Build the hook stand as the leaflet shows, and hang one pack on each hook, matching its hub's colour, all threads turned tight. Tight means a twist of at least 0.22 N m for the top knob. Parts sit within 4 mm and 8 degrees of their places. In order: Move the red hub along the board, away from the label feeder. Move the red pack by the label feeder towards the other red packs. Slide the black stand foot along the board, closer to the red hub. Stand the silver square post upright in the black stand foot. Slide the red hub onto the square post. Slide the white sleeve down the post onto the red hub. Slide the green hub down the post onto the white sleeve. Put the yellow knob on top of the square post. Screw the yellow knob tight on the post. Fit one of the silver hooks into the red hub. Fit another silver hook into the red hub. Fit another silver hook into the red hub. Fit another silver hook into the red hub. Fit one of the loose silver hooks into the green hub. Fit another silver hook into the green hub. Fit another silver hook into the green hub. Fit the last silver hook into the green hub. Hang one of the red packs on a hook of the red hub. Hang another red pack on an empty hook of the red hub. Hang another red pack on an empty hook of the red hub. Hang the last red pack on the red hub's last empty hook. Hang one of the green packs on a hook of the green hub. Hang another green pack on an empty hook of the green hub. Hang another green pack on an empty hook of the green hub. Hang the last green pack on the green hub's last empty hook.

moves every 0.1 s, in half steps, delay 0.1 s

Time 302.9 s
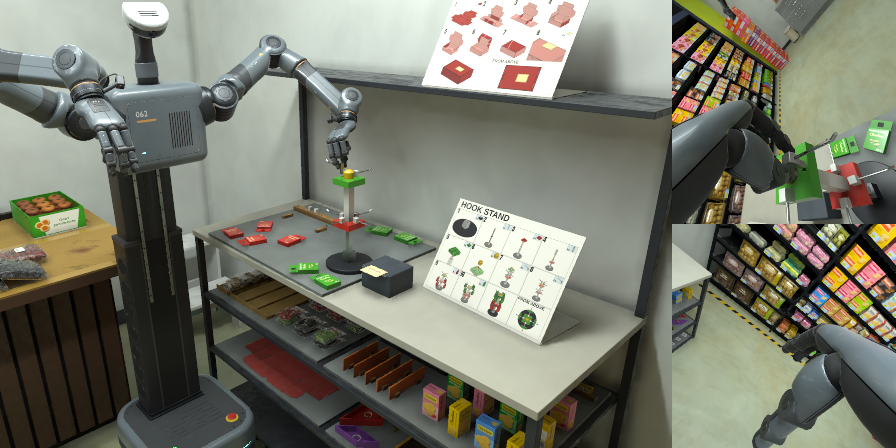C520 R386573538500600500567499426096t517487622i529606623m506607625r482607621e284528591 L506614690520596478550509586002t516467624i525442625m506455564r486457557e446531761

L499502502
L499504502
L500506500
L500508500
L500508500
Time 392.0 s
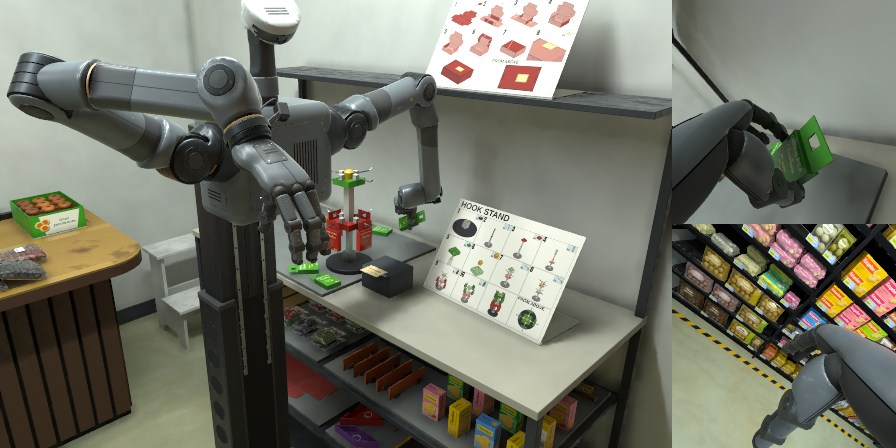C520 R485573431500600499567499426096t517487622i529606623m506607625r482607621e384527484 L562667710511591540527536411034t516489623i526423625m506455564r487458557e557549652

L491456421512440464500
L491456421513440465500
L490454423515438466500
L489454424515438466500
L490452426515438469500
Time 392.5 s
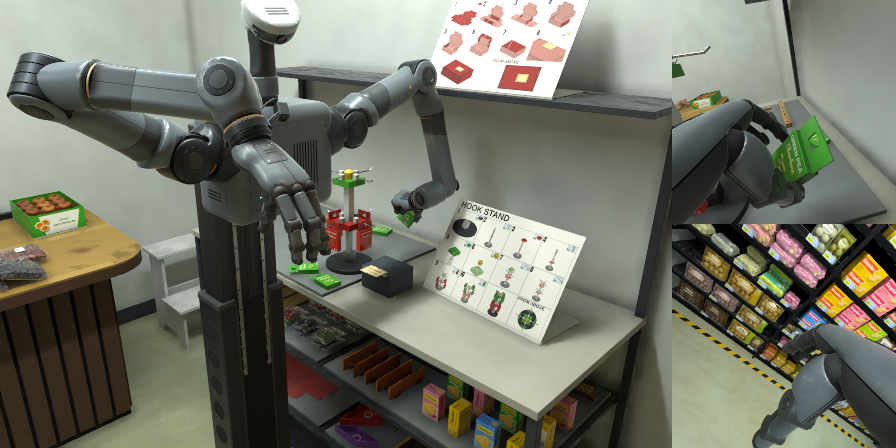C520 R485573431500600500567499426096t517487622i529606623m506607625r482607621e384527484 L560654690513580559580527446034t516489623i526423625m506455564r487458557e556541649

L488452426516436472500
L484452428517434473500
L481454431521434476500
L477456433523434480500e488486503
L473458435523434482500
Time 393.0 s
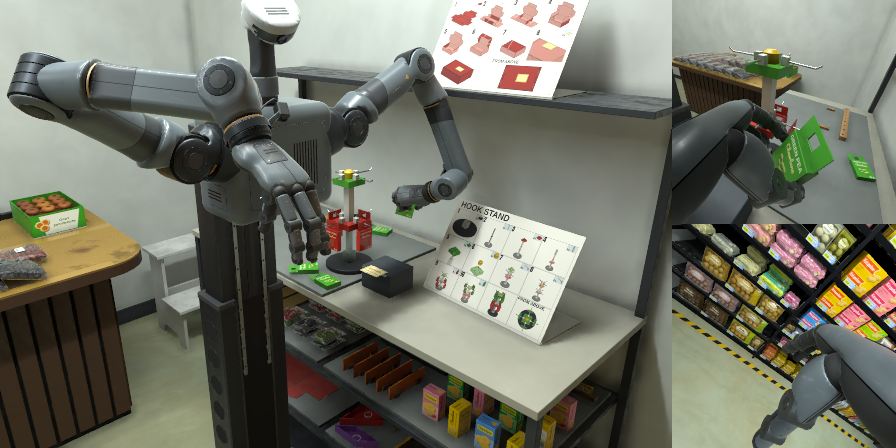C520 R485573431500600500567499426096t517487622i529606623m506607625r482607621e384527484 L554641671492567574600507504034t516489623i526423625m506455564r487458557e553535648

L467462441527434487500
L461466449529434491500
L453476460531434498500
L447486473532438504500t503489499i499511498r500499499
L453496493524454505500
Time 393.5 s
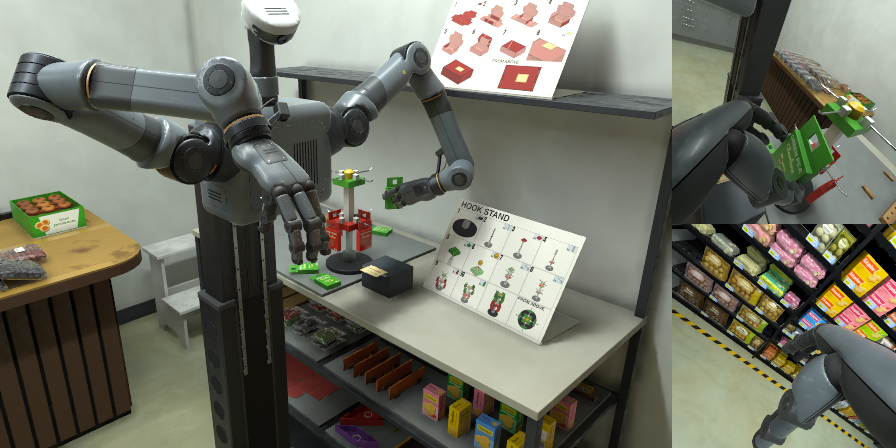C520 R485573431500600500567499426096t517487622i529606623m506607625r482607621e384528484 L542631657452548573580490559034t516489623i526423625m506455564r487458557e552532648

L466500509512474504500
L480502510
L492502504502496501500
hold
L500500500500500500500
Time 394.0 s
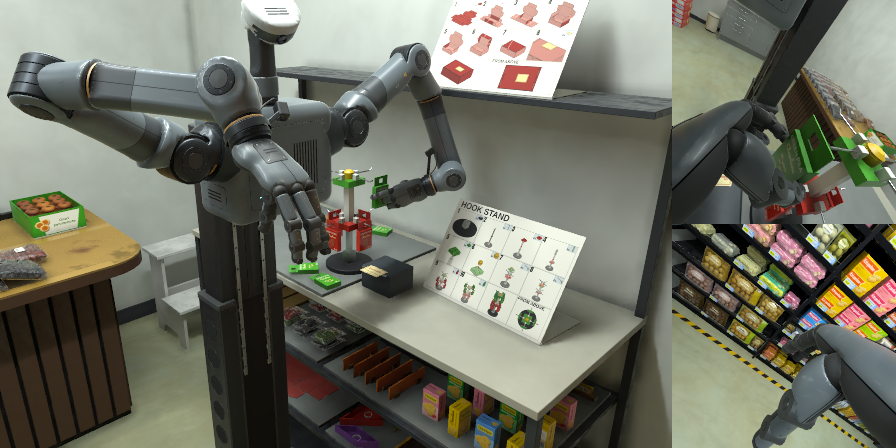C520 R485573431501600500567499426096t517487622i529606623m506607625r482607621e384528484 L535631658438540567569486571034t517489623i526423625m506455564r486457556e552533648

L499500502
L487502510
L476502519500498497500
L468504526
L467508528501498498500
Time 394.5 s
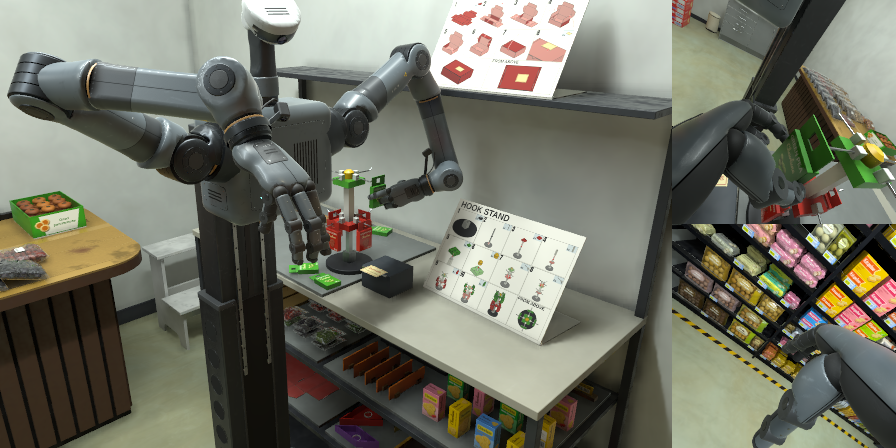C520 R485573431500600500567499426096t517487622i529606623m506607625r482607621e384527484 L532631661438541567568485572034t517489623i526423625m506455564r486457556e551531648

L470510530
L472508531
L478510526
L486512519
L493508510
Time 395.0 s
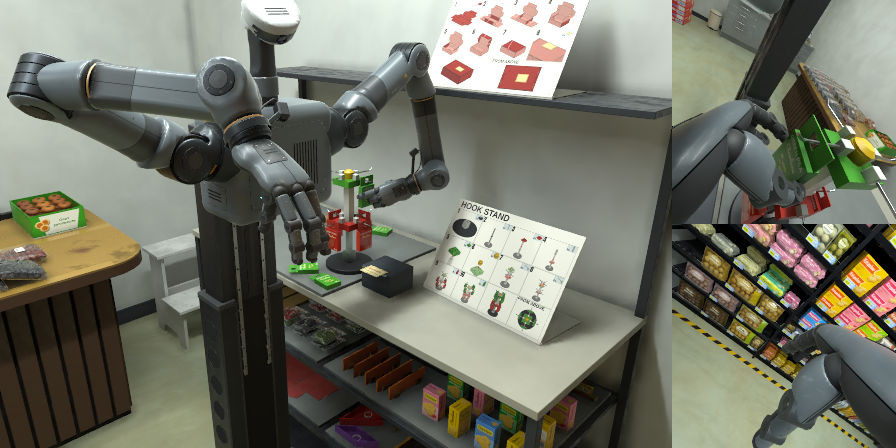C520 R485573431500600500567499426096t517487622i529606623m506607625r482607621e384528484 L524634668438541567567485572034t517489623i526423625m506455564r486457556e551532648

hold
hold
hold
hold
L500502500t500494500i499505499
L500504500t500499500i500501500
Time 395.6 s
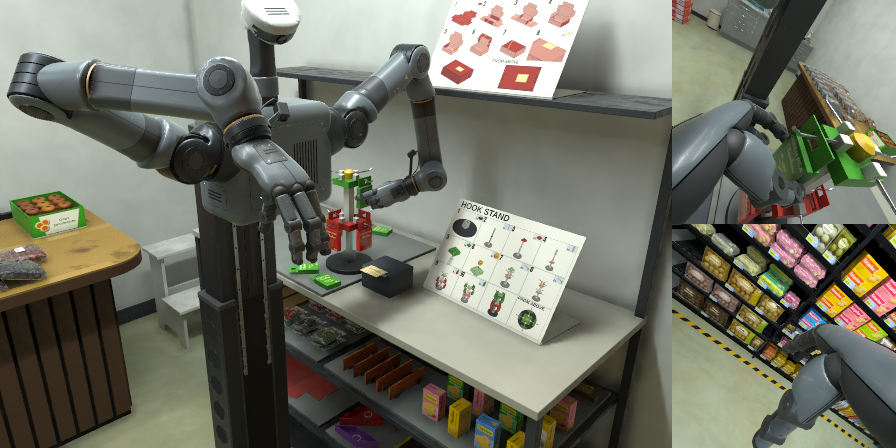C520 R485573431500600500567499426096t517487622i529606623m506607625r482607621e384528484 L524635669438541567568485572034t517489623i526423625m506455564r486457556e552532648

Lt500501500i500499500
L500504500t500502500i500499500
Lt500502500i500498500
L503502500t500503500i500497500
L512500487t500507500i501490500m500501504r500501504
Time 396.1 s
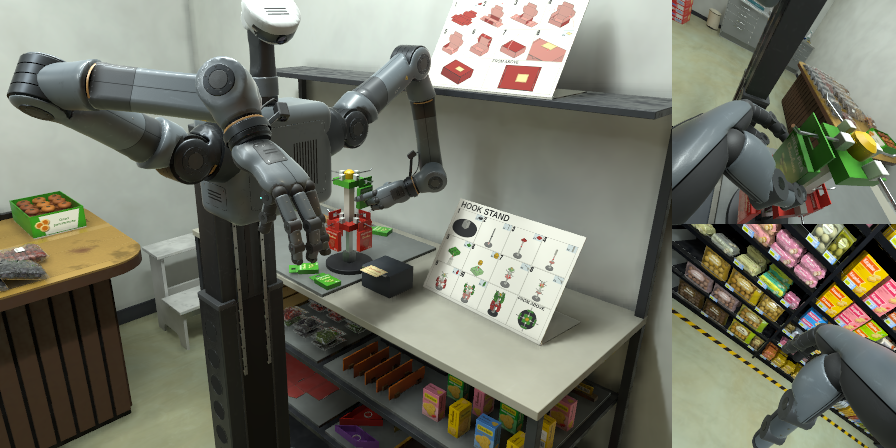C520 R485573431500600500567499426096t517487622i529606623m506607625r482607621e384528484 L524636669438541567568485572038t516492623i527420625m506455564r486457556e552533649

L523498472t500508500i501489500m500500506r500503506
L532498464t500505500m500500506r500502507
L534496461m500500506r500501506
L538488456498498499500m500500505r500500504
L543476449m500501504r500500503
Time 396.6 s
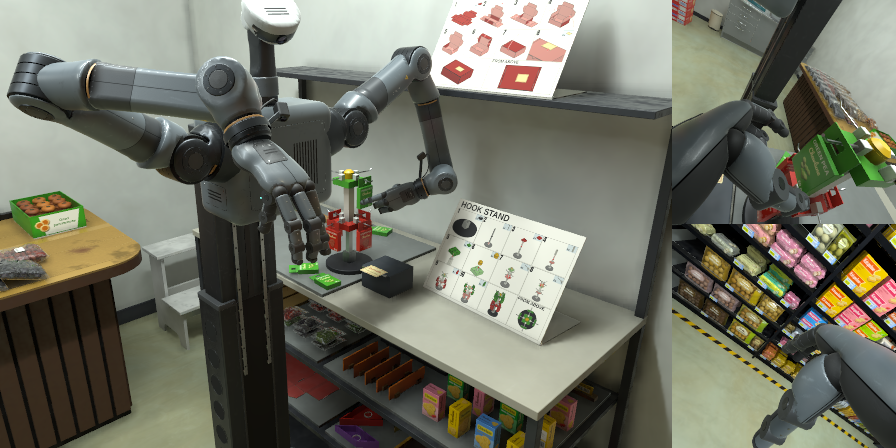C520 R485573431500600500567499426096t517487622i529606623m506607625r482607621e384528484 L532634659438541566567485573050t516499623i528409625m506456572r487460565e552534649

L544454441498496499500
L546436432498494499500e480472497
L542426427m500500501
L537424427500496500500
L530424425
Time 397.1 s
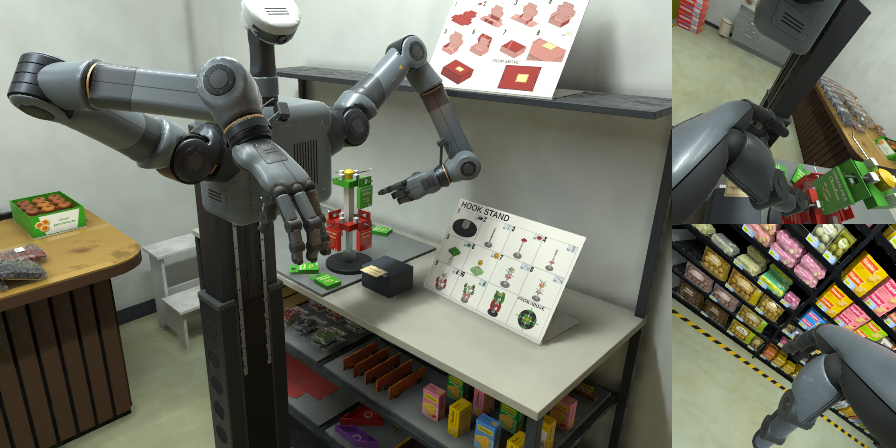C520 R485573431500600500567499426096t517487622i529606623m506607625r482607621e384527484 L544618641436543564564485575050t516499623i528409625m506456575r487460566e548526647

L526424422500498500500
L518428416
L508436412500500503500
L496454405502504504500
L489472407502506504500
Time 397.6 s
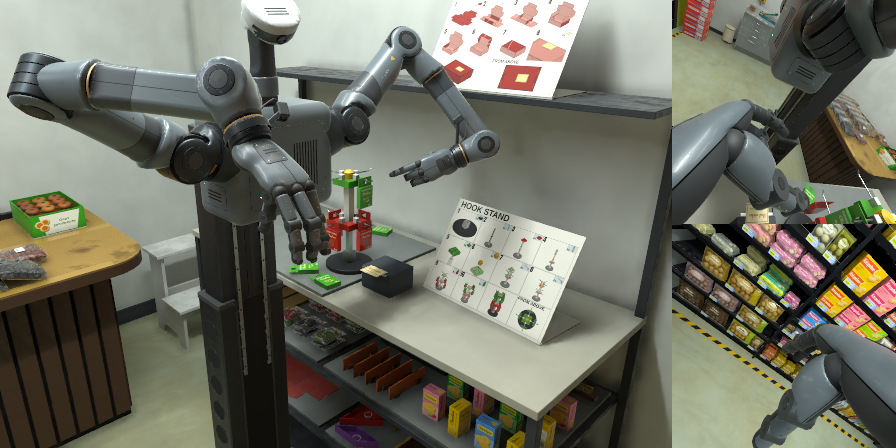C520 R485573431500600499567499426096t517487622i529606623m506607625r482607621e384527484 L548600618437543564565485574050t516499623i528409625m506456575r487460566e546524647

L494484428502504504500
L502490454502502501500
L503494480
hold
hold
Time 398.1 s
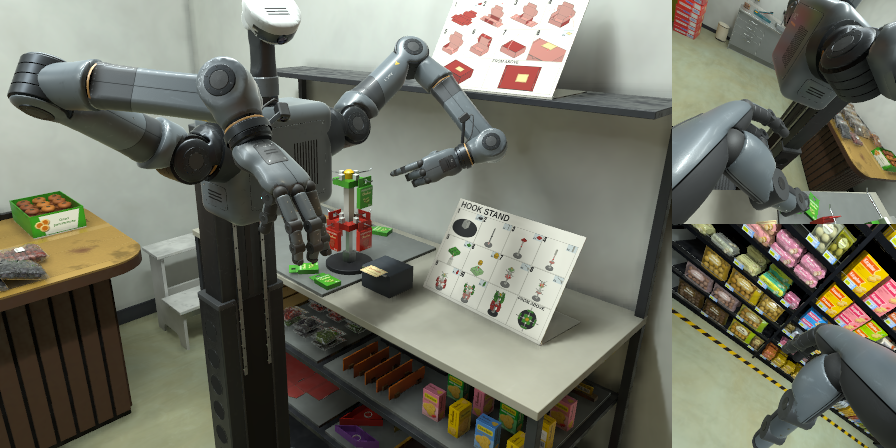C520 R486573431500600500567499426096t517487622i529606623m506607625r482607621e384528484 L547597606438541567567485572050t516499623i528409625m506456575r487460566e550529647

hold
hold
B495500500
B486500500
B475500499
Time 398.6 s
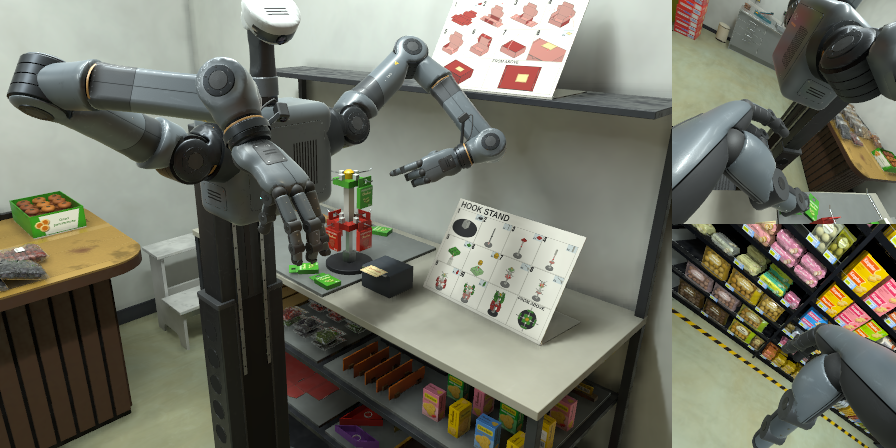C520 R485573432500600500567500426096t517487622i529606623m506607625r482607621e382528486 L547598607437541566567485573050t516499623i528409625m506456575r487460566e549529649

B466500499
B457500499
B449500498
B443500498
B438500498
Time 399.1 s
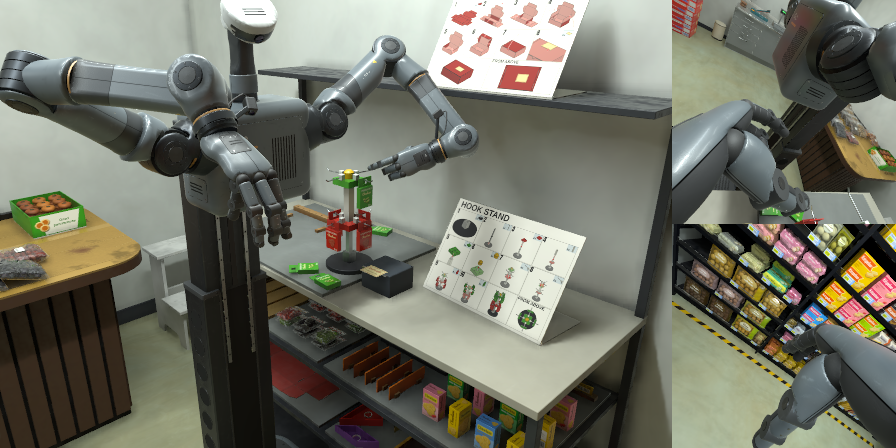C520 R467573451500600500567499426096t517487622i529606623m506607625r482607621e366527504 L529598626438541567567485572050t516499623i528409625m506456575r487460566e533529666

B434500498
B432500498
B432500498
B432500498
B435500498
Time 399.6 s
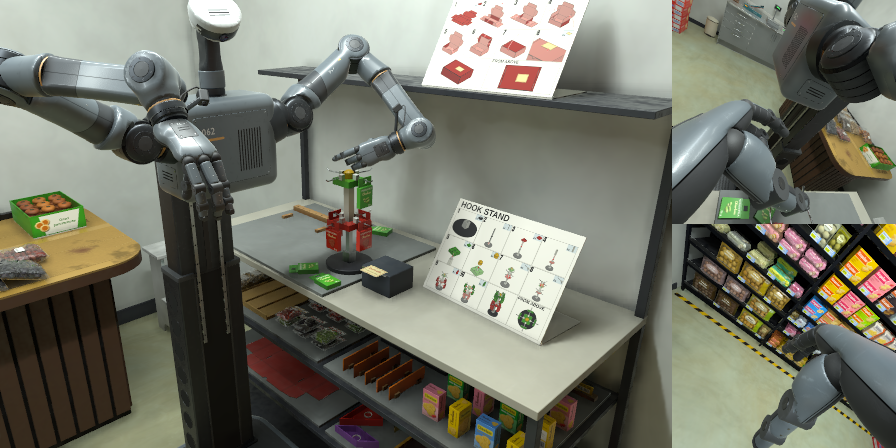C520 R441573478501600499566499425096t517487622i529606623m506607625r482607621e340528531 L505597653438541567568485572050t516499623i528409625m506456575r487460566e509529693

B439500498
B444500498
B451500498
B459500499
B468500499
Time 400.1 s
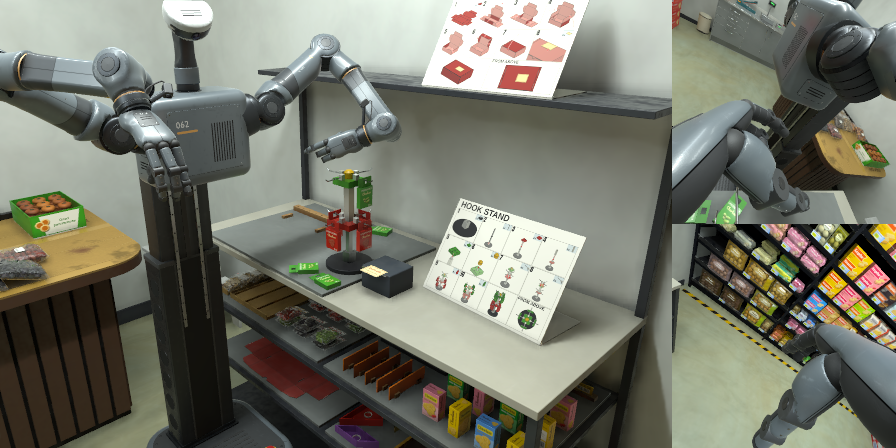C520 R420572500501600499566499425096t517487622i529606623m506607625r482607621e321528553 L485597674439542567568485572050t516499623i528409625m506456575r487460566e490529714

B478500500
B488500500
hold
B499500500
B499500500
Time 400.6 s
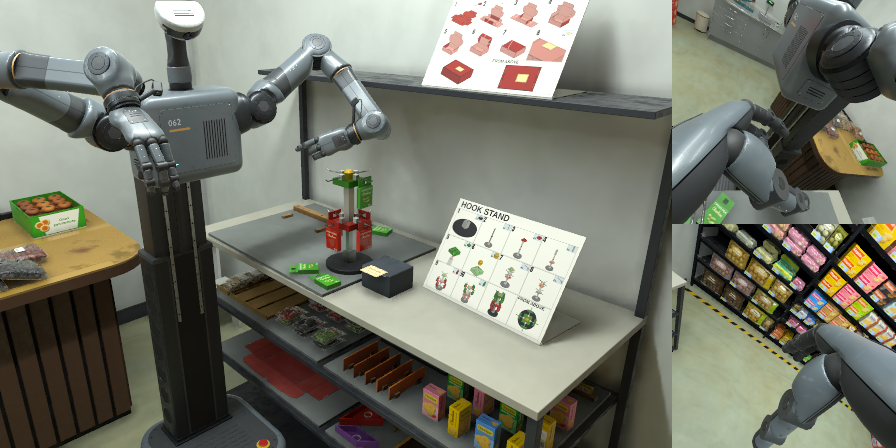C520 R416572504501600499566499425096t517487622i529606623m506607625r482607621e316528558 L481597678439541567568485571050t516499623i528409625m506456575r487460566e486529718

B497500500
B496500501
B495500501
B495500500
B494500500
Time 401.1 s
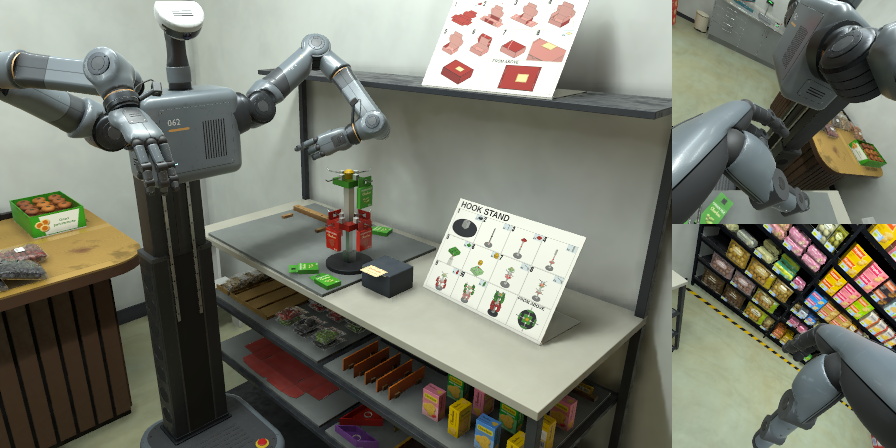C520 R415572506501600499566499425096t517487622i529606623m506607625r482607621e315527560 L480597680439541567568485571050t516499623i528409625m506456575r487460566e484529720

B493500500
B492500500
B492500499
B492500499
B491500499
